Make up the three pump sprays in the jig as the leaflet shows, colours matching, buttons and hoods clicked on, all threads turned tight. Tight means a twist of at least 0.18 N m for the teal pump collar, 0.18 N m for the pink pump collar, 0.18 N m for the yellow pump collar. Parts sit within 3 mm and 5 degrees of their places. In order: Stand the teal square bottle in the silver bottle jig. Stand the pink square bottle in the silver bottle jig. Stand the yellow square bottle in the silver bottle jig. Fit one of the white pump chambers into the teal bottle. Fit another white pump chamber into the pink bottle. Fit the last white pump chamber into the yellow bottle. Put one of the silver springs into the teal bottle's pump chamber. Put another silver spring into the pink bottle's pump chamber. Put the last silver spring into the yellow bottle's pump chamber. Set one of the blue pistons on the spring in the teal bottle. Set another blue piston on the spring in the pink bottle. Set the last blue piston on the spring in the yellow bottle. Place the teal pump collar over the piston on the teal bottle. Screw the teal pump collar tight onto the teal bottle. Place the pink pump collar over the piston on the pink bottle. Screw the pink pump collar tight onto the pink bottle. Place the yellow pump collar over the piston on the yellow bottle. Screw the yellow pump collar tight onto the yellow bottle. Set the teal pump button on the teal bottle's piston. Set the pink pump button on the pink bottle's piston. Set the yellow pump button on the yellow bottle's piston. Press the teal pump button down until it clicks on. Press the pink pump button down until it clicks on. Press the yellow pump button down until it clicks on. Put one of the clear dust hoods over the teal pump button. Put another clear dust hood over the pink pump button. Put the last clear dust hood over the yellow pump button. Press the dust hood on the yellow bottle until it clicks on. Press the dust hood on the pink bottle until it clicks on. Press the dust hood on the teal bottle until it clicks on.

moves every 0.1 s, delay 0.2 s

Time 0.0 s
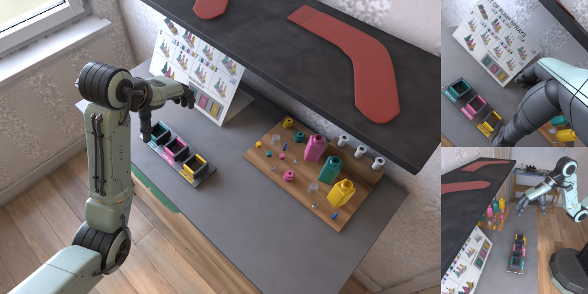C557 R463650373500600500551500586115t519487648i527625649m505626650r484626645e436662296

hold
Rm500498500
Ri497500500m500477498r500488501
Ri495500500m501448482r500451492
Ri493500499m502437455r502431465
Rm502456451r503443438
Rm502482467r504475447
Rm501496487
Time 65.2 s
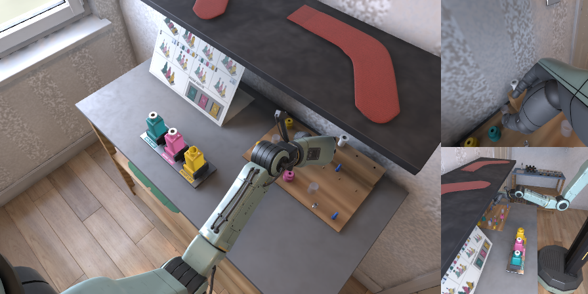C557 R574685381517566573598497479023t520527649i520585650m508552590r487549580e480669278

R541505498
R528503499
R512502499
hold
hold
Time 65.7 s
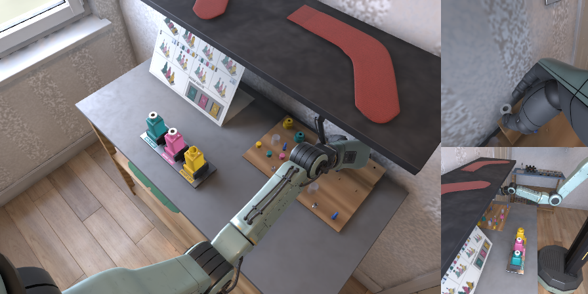C557 R593687380520566572597497476023t520527649i520585650m508553590r487549580e490664283

hold
hold
R501506508
R503511514
R503512513
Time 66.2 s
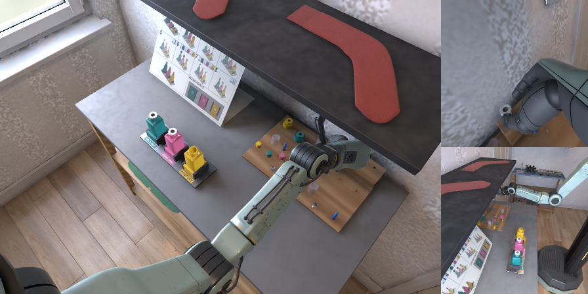C557 R593688381520566572597497476023t520527649i520585650m508553590r487549580e491664284

R501511508
R500506503
R500501500
hold
hold
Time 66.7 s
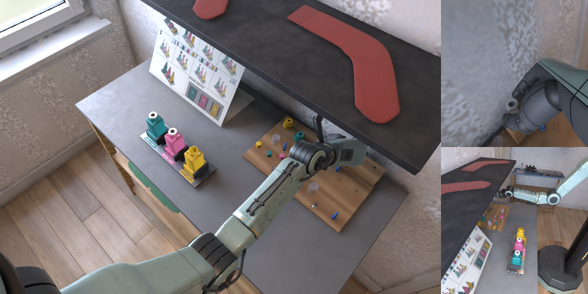C557 R594693385521566572597497475023t520527649i520585650m508553590r487549580e492662286

Rt499502500i500496500
Rt500505500i501493500
Rt500505500i501493500
R501500500t500504500i501493500
Rt499504500i500493500
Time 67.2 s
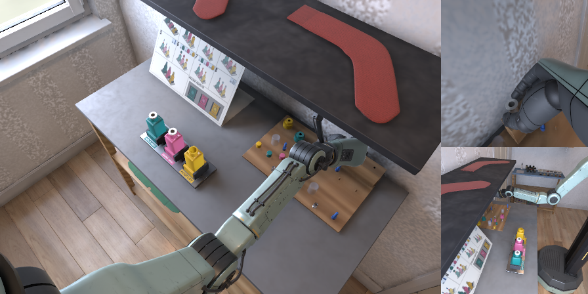C557 R594693385521566572597497475016t520531649i521579651m508553590r487549580e492662286

Rt499504500i500493500
Rt500499500i500497499
Rt501504499i501495498m500500499r500500499
Rt501509498i501492497m500500496r500500497
Rt501512497i501490497r500500496
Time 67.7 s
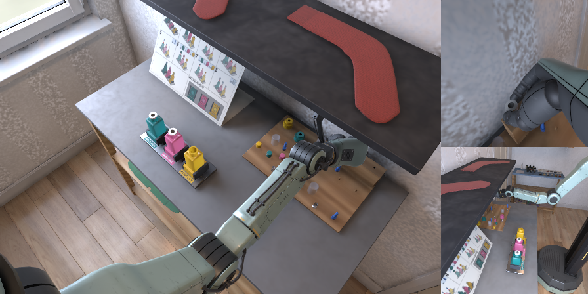C557 R594693385521566572597497475012t519532649i521573650m508553590r487549579e492662287

R500497500m500500496
R500483500m500500496r500500497
R500469500m500500496r500500497
R499461500m500500496r500500497
R496462500m500500496r500501497
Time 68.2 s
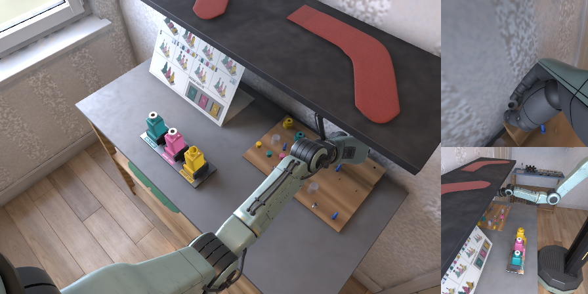C557 R594686385521566572597496475010t519534648i521573650m508553583r487549574e493662287

R485473499
R472485497i502490497m500500497r500501497
R459493496
R451497495m500501497r500501497
R448500494
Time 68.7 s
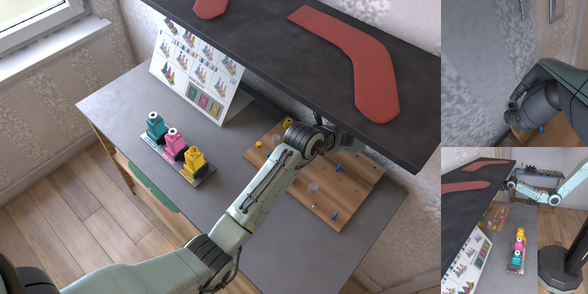C557 R582673384521566572597496475010t519534648i521573650m508553578r487550569e487665285

R447501494
R448501495
R448499495
R448496495
R448494495
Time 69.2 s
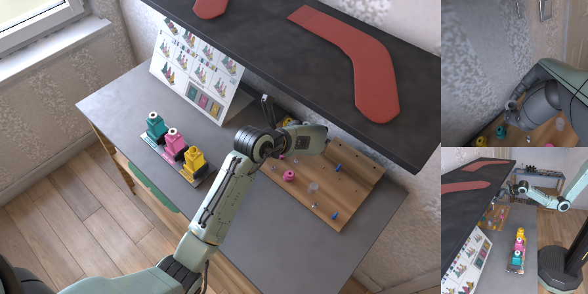C557 R554672381521566572597496475010t519534648i522573650m508554576r487551568e471672276

R448493495
R449493495
R449493495
R449492496
R449493495
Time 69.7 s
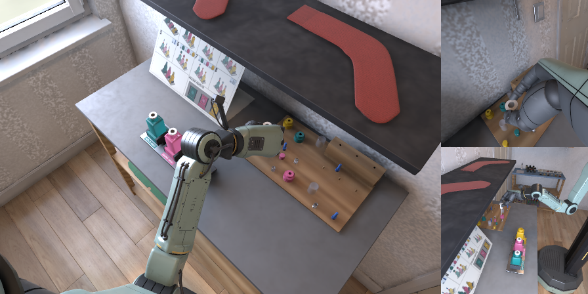C557 R528668378521566572597496475010t519534648i522573650m508554576r487551567e463674270

R448493495t503510498i501490497r500501500
R448493495
R448493496
R448494496
R449496496
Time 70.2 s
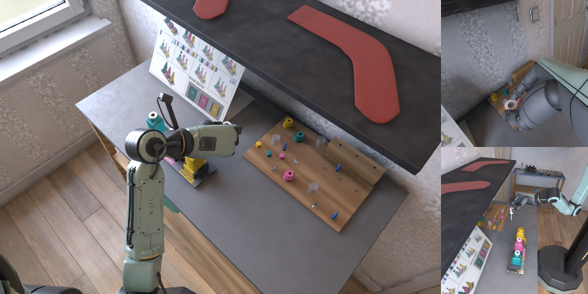C557 R500664375521566572597496475011t521534648i521573650m508554576r487552567e456675266

R457500496
R467503497
R482503499
hold
R500501501t500510497
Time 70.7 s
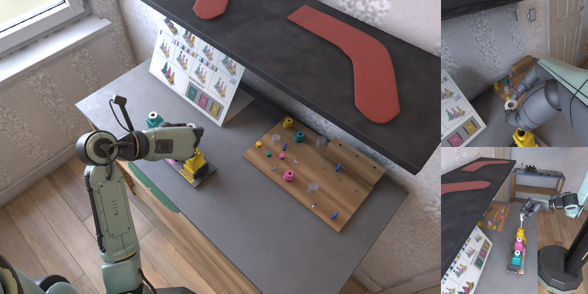C557 R477663373521566572597496475011t521534648i521573650m508554576r487552567e451675266

hold
hold
R501502500
R503504500499500499500
R502507500
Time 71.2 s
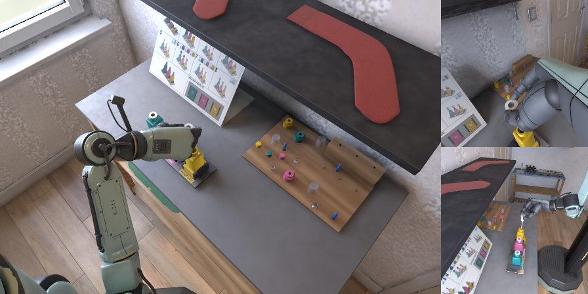C557 R477664373521566572597496475010t520534648i521573650m508554576r487552567e451675265

R501510500
R500516499
R500521499
R500523500
R500522500
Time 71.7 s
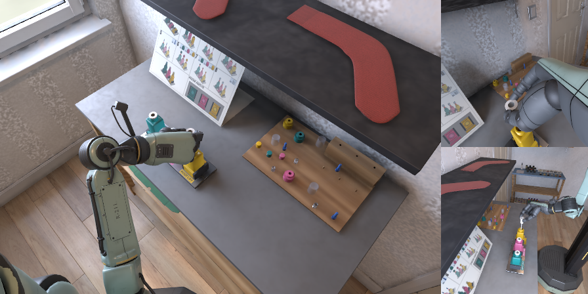C557 R478670373521567571597495475010t520534648i521573650m508554576r487552567e452676263

R500520500
R500516500
R500513499
R500512499
R500513500
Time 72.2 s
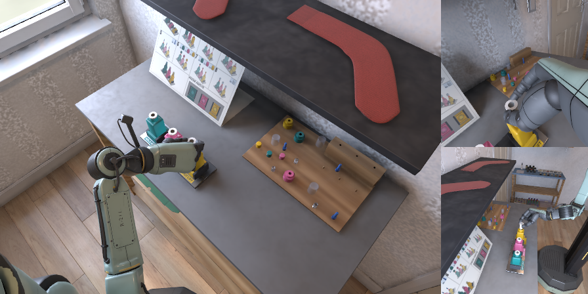C557 R478680373521567571597495475010t520534648i521573650m508554576r487552567e453676258

R500515500
R500515500
R500512500
R500508500
R500504500
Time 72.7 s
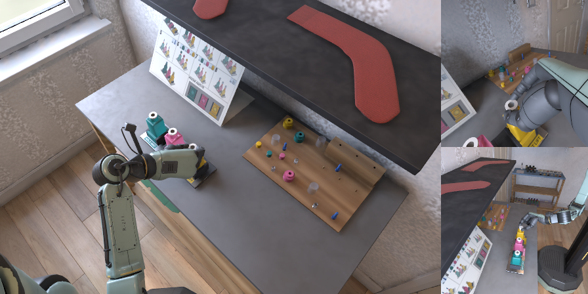C557 R478688373521567571597495475010t520534648i521573650m508554576r487552567e453677256

hold
hold
R500503500t500507499i501492498
Rt500502500i500497500
Rt500499500i500501500
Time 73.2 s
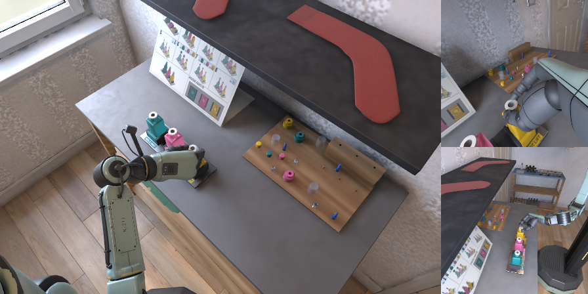C557 R478689373521566572597495475011t521534648i521573650m508554576r487552567e453677256

hold
Ri500501499
R501499500t500499500
R504490500499500500500t499497500i499502500
R508481501497499500500t499494500i499508500m500498503r500499503
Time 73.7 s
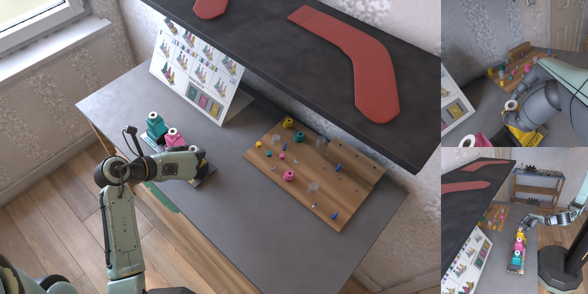C557 R478690373521567571597495475014t521532648i521576650m508554576r487552567e454677255

R515480502493496500500i499508500m500499505r500499506
R522486502489494500500t499498500m500498506r500499506
R530494501487493499500m500500507r500499506
R535500501486492499500t500502500m499500508r500499505
R538507501485492499500t500502500m500500503r500498505
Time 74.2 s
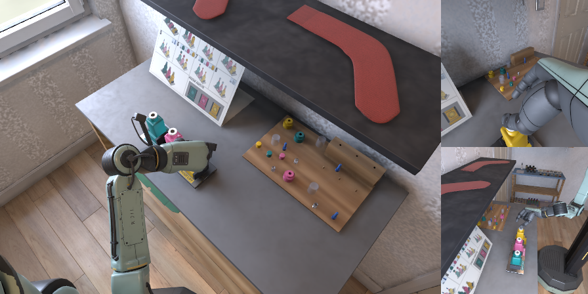C557 R487683374516577562598492485022t520527648i520584650m508552583r487550575e454676260

R539512500485492499500m500500503
R539516500485492499500m500500503
R539518500485492499500
R540519501485492499500m500501501
R540520501485492499500
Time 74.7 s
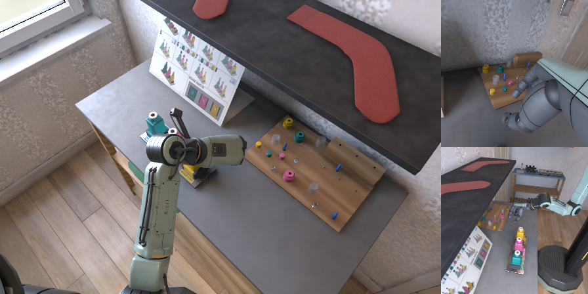C557 R508690373508592539599490504020t520528648i520584650m508552589r487548579e459675267

R539521501485492499500
R539521500485492498500
R538521500485493498500
R536521501486493499500
R532519501490495499500
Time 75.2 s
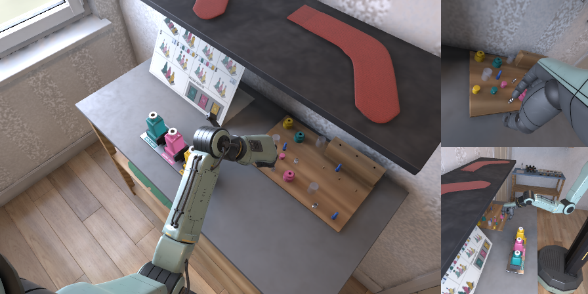C557 R530702372505599512597492522021t520528648i520584650m508552589r487548579e467672277

R526516500494497499500
R514509499
hold
R499500500500500499500
hold
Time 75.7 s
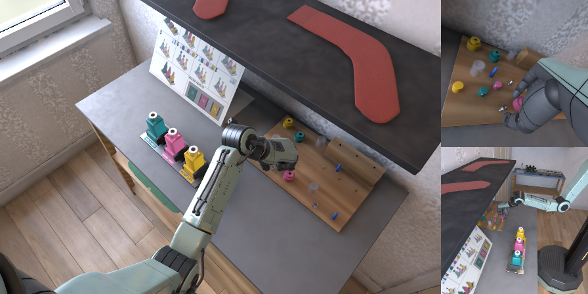C557 R541708372505600502596494528021t520529648i520584650m508552589r487548579e472669282

R500502501i500499500
R500508502t499504500i500495500
R499514503
R499513502i500495500
R500510501t500503500i500497500
